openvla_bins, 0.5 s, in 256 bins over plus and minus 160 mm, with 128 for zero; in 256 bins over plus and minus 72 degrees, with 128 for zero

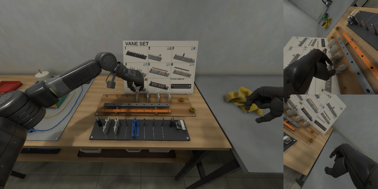R 381 63 366, 1 74 67, 1 -67 74, 21, tips 15 21 124, 15 72 125, 6 43 74, -10 40 66, -21 39 59. L -25 -25 582, 6 54 84, -99 11 0, 5, tips 15 -33 124, 16 -62 126, 6 -43 74, -10 -40 66, -22 -40 59. Base. Head 0 32. Camera 1265, 0 -74 -67

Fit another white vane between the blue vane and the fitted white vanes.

128 128 128 128 128 128 57 128 128 128 128 128 128 128 128 128 128 128 128 128 128 128 127 149 143 128 127 128 0 128 125 128 129 135 128 128 128 128 128 128 128 128 128 128 128 128 128 128 128
